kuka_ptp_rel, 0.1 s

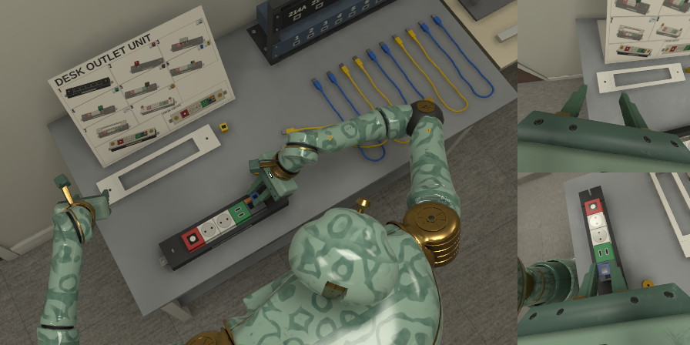R joints 74 41 -81 123 -123 69 -29, 391 -25 119, 1 58 -81, 100 -3 0, 21. L joints 58 62 -47 106 -138 78 -5, 577 325 162, 54 -19 -82, -34 -94 -1, 59. Torso joints 288. Base. Camera 34 164 1430, 29 -16 -94, -50 -86 -1

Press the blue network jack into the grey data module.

R: PTP_REL {A1 -0.19, A2 -0.87, A3 -0.43, A4 -0.63, A5 -0.58, A6 -0.01, A7 0.23}
R: GRIP(8.2)
L: PTP_REL {A1 -0.04, A2 0.02, A3 0.03, A4 -0.06, A5 0.08, A6 -0.07, A7 -0.05}
